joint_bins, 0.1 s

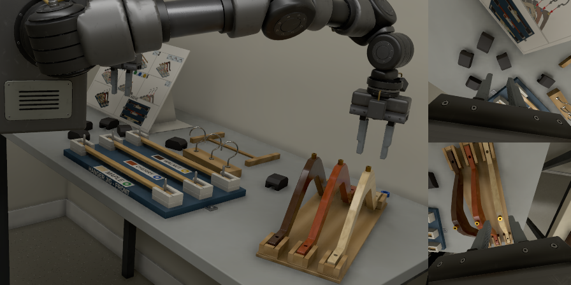R joints 107 14 -140 37 -73 46 -102, 689 -356 1018, 1 0 -100, 58 -82 0, 38. L joints 120 65 -124 124 -78 6 14, 401 431 962, 0 0 -100, 74 -67 0, 32. Torso joints 734. Base. Camera -139 -1176 1359, 46 83 -30, 89 -45 9

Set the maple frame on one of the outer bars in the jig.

127 130 131 130 129 124 129 89 128 128 128 128 128 128 128 74 128 128 128 128
